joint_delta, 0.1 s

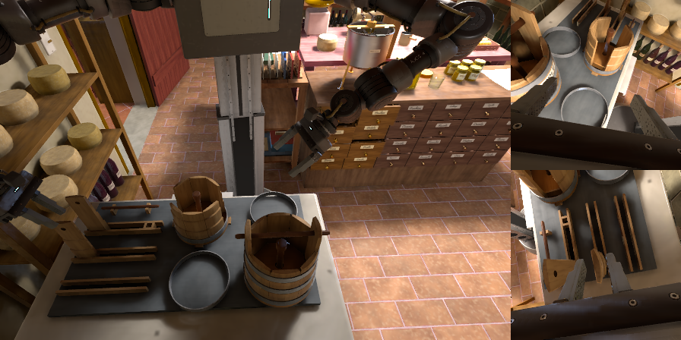R joints 80 64 -109 64 -56 36 -168, 489 -528 216, 6 49 -87, 99 -12 1, 31. L joints 77 43 -117 121 -13 -10 -115, 416 75 255, 11 -76 -64, -99 -14 0, 110. Torso joints 939. Base. Camera 973 -92 774, -71 10 -70, 16 99 -1

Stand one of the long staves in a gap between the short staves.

R487494500491511501500500 B500500500
